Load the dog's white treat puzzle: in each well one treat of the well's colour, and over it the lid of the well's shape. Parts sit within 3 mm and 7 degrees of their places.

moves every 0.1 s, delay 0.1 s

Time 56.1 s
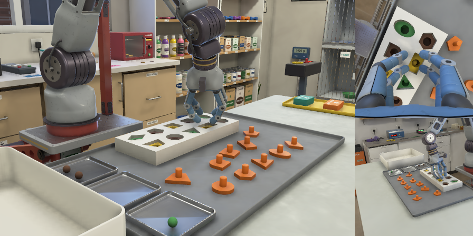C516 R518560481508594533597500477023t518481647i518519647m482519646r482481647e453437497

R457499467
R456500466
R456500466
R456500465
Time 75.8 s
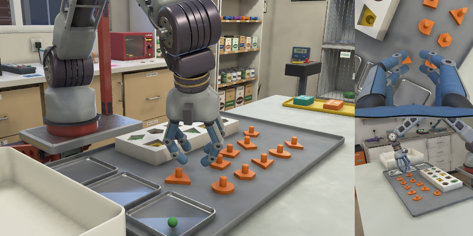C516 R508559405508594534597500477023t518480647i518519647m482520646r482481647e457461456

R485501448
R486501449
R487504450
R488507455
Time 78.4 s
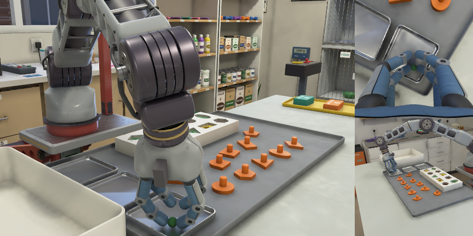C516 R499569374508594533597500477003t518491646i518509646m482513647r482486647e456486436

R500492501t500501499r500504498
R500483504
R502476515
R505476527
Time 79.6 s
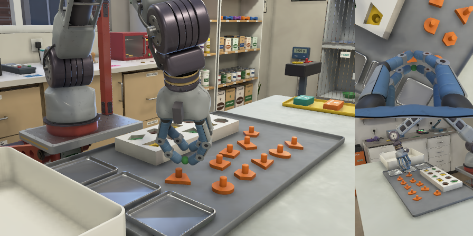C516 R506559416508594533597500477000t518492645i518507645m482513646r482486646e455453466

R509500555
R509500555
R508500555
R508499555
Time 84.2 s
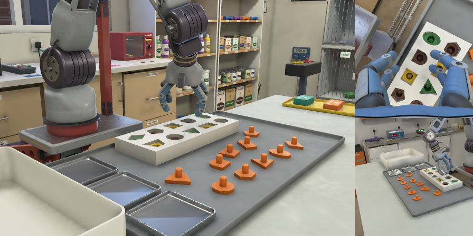C516 R503556488499587549598510483076t518454647i518546647m482546647r482454647e449436497

R499502498
hold
hold
Rt500496500i500504500m500504500r500496500
Rt500493500i500508500m500507500r500493500
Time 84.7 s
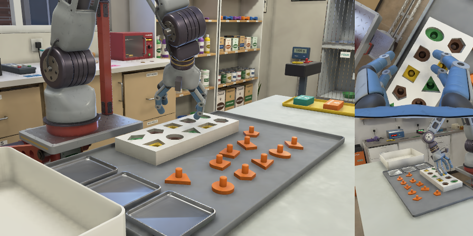C516 R503557487498587549598511483081t518452647i518548647m482548647r482451647e449436497

Rt500490500i500510500m500510500r500490500
Rt500489500i500511500m500512500r500489500
Rt500488500i500512500m500512500r500488500
Rt500487500i500512500m500512500r500488500
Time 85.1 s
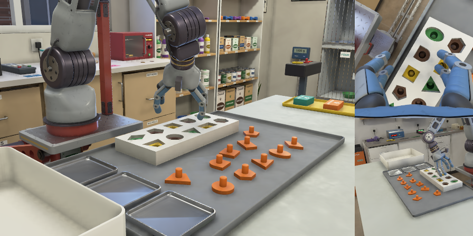C516 R503557487498587549598511483106t518439647i518561647m482561647r482439647e449436497

Rt500489500i500512500m500511500r500488500
Rt500494501i500509500m500509500r500491500
Rt500496500
R500502500r500499500
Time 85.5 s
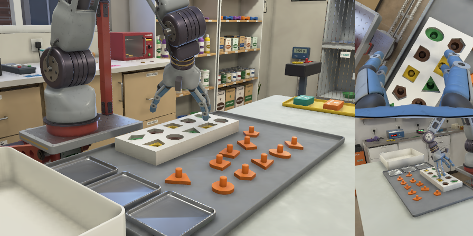C516 R503557487498587549598511483126t518428647i518574647m482574647r482426647e449436497

R500506500
R500510500
R500511500
R500511500
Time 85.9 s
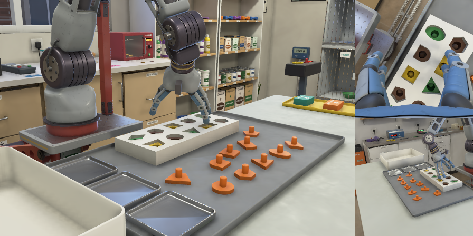C516 R503560487498587549598511483126t518426647i518574647m482574647r482427647e451437495

R500510500
R500508500
R501504499
R502502499
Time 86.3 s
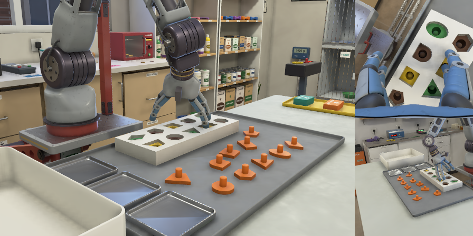C516 R503563487498587549598511483126t518426647i518574647m482574647r482427647e453438494

R502500499
R502500499
R503500499
R503499499
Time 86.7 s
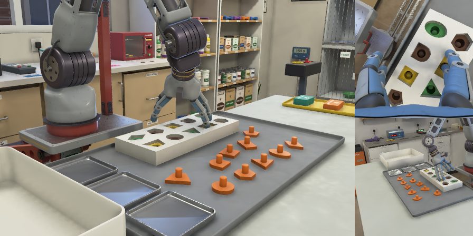C516 R504563486499587549598511483126t518426647i518574647m482574647r482427647e454439494

R501496500
R502492502
R505487506
R509488511
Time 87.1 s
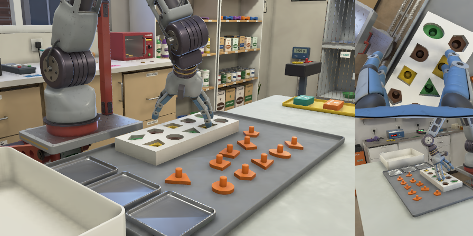C516 R505560487498587549598511483126t518426647i518574647m482574647r482427647e453438495

R514493518
R514498517501500500500
R508500510
hold
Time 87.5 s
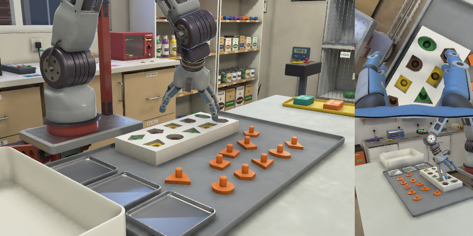C516 R510558493498587549598511483126t518426647i518574647m482574647r482427647e454438498

hold
hold
R494500495500503500500
R488499490500508500500
R482499485500515500500
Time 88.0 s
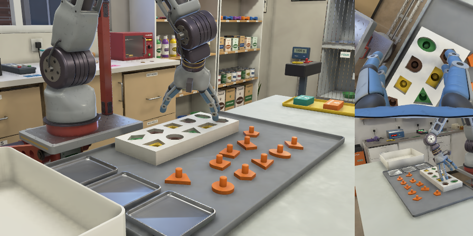C516 R508558492500587549597511480126t518426647i518574647m482574647r482427647e452437498

R478500482500521500500
R477501480500523500500
R479502481500521501500
R485506486500513501500
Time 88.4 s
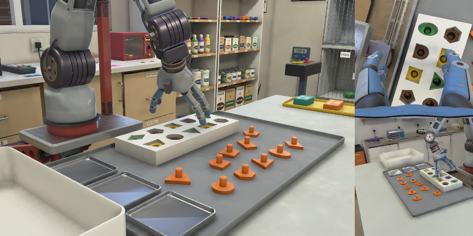C516 R500558484514587548588511453126t518426647i518574647m482574647r482427647e443434497

R492509492
R497511497
R499509499499500500500
R500506499
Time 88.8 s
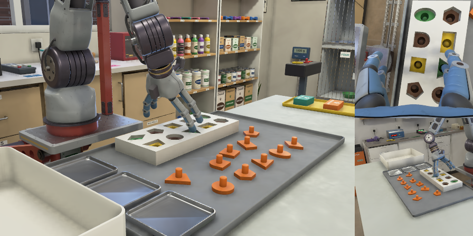C516 R497562481517587547584512447126t518426647i518574647m482574647r482427647e444435495

R500503499
R499501498
R499501498
R499501498
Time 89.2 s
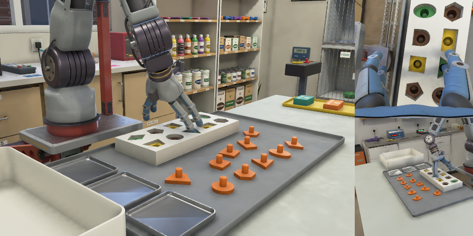C516 R497563481518587546584511446126t518426647i518574647m482574647r482427647e444435494

R499500498
R499497499
R500494500
R501490501
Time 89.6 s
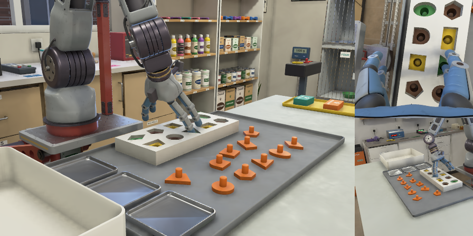C516 R496562480518587546584511446126t518426647i518574647m482574647r482427647e443435495

R505488503
R515491510
R524495516
R524498517
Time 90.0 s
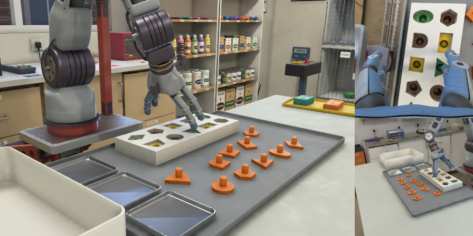C516 R500559483517587546584511447126t518426647i518574647m482574647r482427647e443434498

R518500513
R510500507
hold
R500500500
